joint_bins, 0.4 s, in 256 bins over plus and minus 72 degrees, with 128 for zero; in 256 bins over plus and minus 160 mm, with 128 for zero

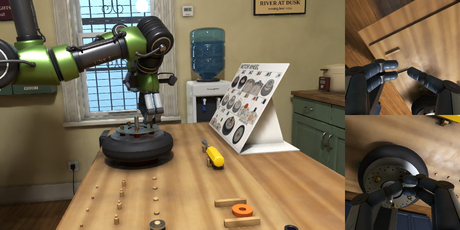R joints -17 10 95 41 -103 97, 479 -27 121, 0 0 -100, 35 -94 0, 0, tips 0 -8 130, 12 10 131, -12 6 130. L joints 30 -3 118 34 -91 129, 444 361 169, 0 0 -100, 87 -49 0, 16, tips 0 17 129, 12 -16 131, -12 -15 131. Torso joints 777. Base. Camera 486 -800 284, 7 98 -18, 100 -8 -4

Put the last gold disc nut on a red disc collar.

128 128 127 128 129 127 0 128 128 128 128 128 128 128 128 128 128 128 128 128 128 128 33 128 128 128 128 128 128 128 128 128 128 128 128 128
